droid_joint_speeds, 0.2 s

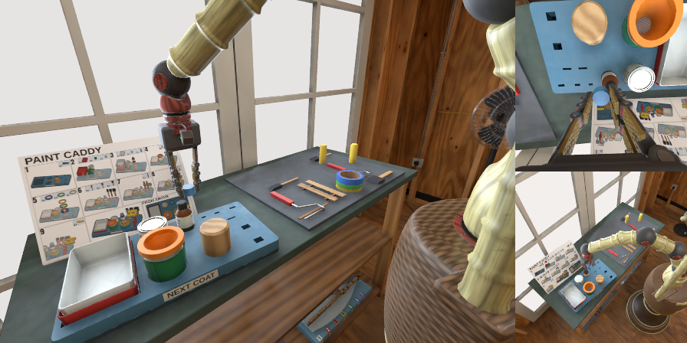R joints -53 29 24 72 -5 50 40, 464 555 1006, 10 2 -100, -27 96 0, 34. Torso joints 265. Base. Camera -153 516 1278, 89 -24 -38, -27 -96 -4

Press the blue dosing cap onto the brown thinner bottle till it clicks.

[-0.09, 0.10, -0.04, -0.11, 0.00, 0.06, 0.09, 1.00, 0.000, 0.000, 0.000, 0.00]
